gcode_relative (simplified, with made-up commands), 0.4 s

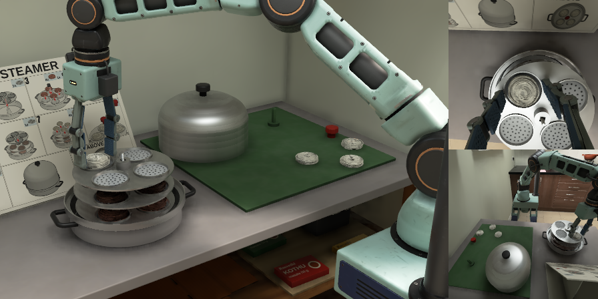R 560 368 145, 5 3 -100, 31 -95 -1, 67. Base. Camera -507 824 636, 75 -54 -40, -58 -81 0

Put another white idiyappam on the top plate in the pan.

G91 G1 X-0.2 Y-2.6 Z18.7 A0.0 B0.0 C0.0 S68.2
